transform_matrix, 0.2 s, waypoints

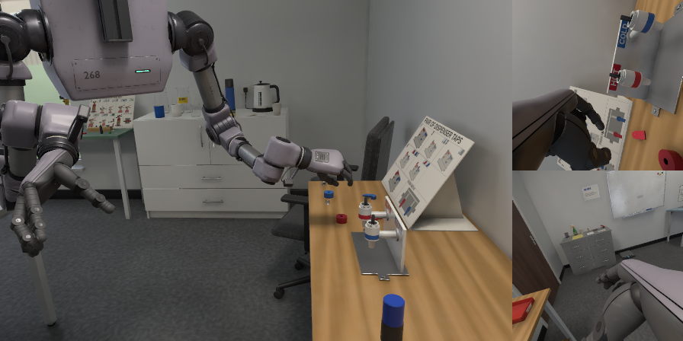R 455 -211 289, 68 30 -67, 38 -93 -2, 96, tips 15 -12 123, 26 105 124, 5 106 125, -16 106 122, -40 102 103. L 327 529 142, -10 71 -69, -87 -41 -30, 15, tips 15 -25 124, 22 -67 126, 5 -43 74, -11 -40 66, -27 -38 59. Base. Camera 1054 -288 525, -78 55 -30, 58 81 -5
right matrix: 0.626 0.377 0.683 0.455 0.235 -0.926 0.296 -0.211 0.744 -0.025 -0.668 0.289; gripper: 0.096; thumb: 0.015 -0.012 0.123; index: 0.026 0.105 0.124; middle: 0.005 0.106 0.125; ring: -0.016 0.106 0.122; little: -0.040 0.102 0.103
left matrix: 0.492 -0.865 -0.098 0.327 -0.570 -0.405 0.715 0.529 -0.658 -0.296 -0.692 0.142; gripper: 0.015; thumb: 0.015 -0.025 0.124; index: 0.022 -0.067 0.126; middle: 0.005 -0.043 0.074; ring: -0.011 -0.040 0.066; little: -0.027 -0.038 0.059
base: 0.000 0.000 0.000

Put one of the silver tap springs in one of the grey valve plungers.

right matrix: 0.626 0.375 0.684 0.455 0.234 -0.927 0.294 -0.211 0.744 -0.024 -0.668 0.289
left matrix: 0.537 -0.823 -0.185 0.276 -0.526 -0.498 0.689 0.561 -0.660 -0.272 -0.700 0.130; index: 0.022 -0.068 0.125; middle: 0.005 -0.043 0.073
